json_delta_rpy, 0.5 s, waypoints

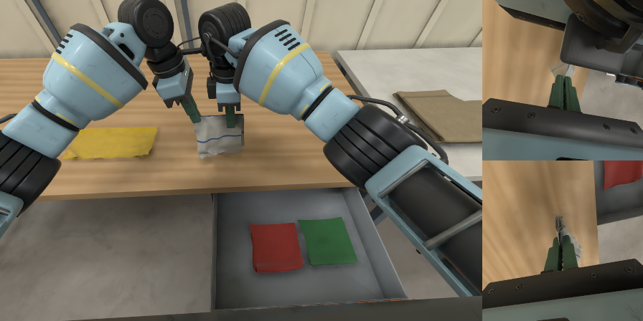R 606 1 965, 0 -1 -100, -100 0 0, 4. L 606 85 984, 0 -24 -97, -100 0 0, 2. Base. Head -3 50. Camera 184 -4 1324, 64 -3 -77, -5 -100 0

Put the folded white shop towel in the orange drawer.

{"right": {"position": {"x": -0.5, "y": -0.2, "z": 0.2}, "grip": 0.05}, "left": {"position": {"x": -0.7, "y": -0.3, "z": 0.0}, "grip": 0.01}, "base": {"forward": -121.3, "left": -31.5, "turn_left": 0.0}}
